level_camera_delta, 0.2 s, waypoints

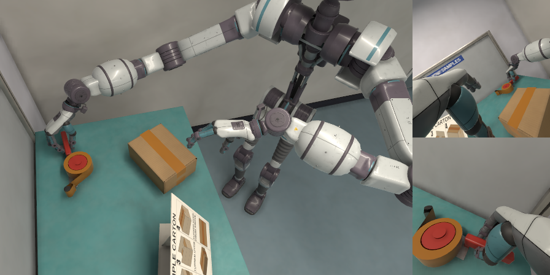R -484 1098 738, 16 94 -30, -88 0 -48, 16, tips 22 36 153, 29 73 154, 6 72 154. L 98 839 607, -49 87 -8, 86 50 14, 119, tips 21 14 152, 30 -128 154, 5 -130 154. Base. Camera 1137, 9 79 61, 99 -11 0

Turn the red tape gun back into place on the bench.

R500499499499499500500t500499500i499501500m501500500 L501500500500500500500t500500500i499499500m500500500
